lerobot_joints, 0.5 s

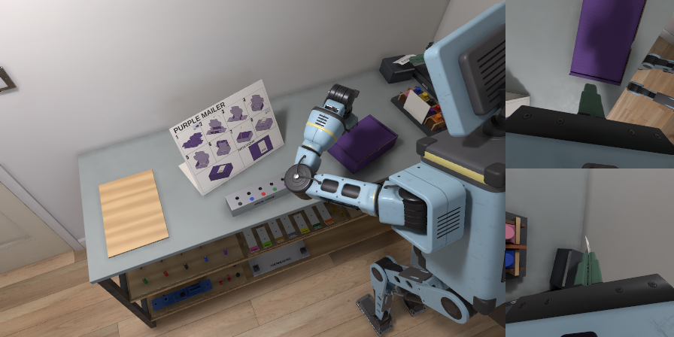R joints 89 54 -58 77 90 -37 -112, 718 -353 182, 74 43 -52, 45 26 85, 0. L joints 90 37 -51 108 79 -102 -17, 500 157 180, 5 -24 -97, -98 -20 0, 0. Torso joints 396. Base. Camera -192 812 1184, 55 -22 -81, -42 -91 -4
{"right_j1.pos": 88.9, "right_j2.pos": 54.0, "right_j3.pos": -57.6, "right_j4.pos": 76.6, "right_j5.pos": 90.3, "right_j6.pos": -37.4, "right_j7.pos": -111.6, "right_grip.pos": 0, "left_j1.pos": 90.3, "left_j2.pos": 37.2, "left_j3.pos": -51.4, "left_j4.pos": 107.8, "left_j5.pos": 78.6, "left_j6.pos": -102.0, "left_j7.pos": -17.4, "left_grip.pos": 0, "t1.pos": 396.1, "forward.pos": 0.0, "left.pos": 0.0, "turn_left.pos": 0.0}

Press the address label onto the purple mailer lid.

{"right_j1.pos": 87.4, "right_j2.pos": 49.3, "right_j3.pos": -62.0, "right_j4.pos": 87.2, "right_j5.pos": 78.0, "right_j6.pos": -31.7, "right_j7.pos": -97.7, "right_grip.pos": 0, "left_j1.pos": 90.2, "left_j2.pos": 37.2, "left_j3.pos": -51.5, "left_j4.pos": 107.7, "left_j5.pos": 78.6, "left_j6.pos": -101.9, "left_j7.pos": -17.4, "left_grip.pos": 0, "t1.pos": 396.5, "forward.pos": 0.1, "left.pos": 0.0, "turn_left.pos": 0.0}
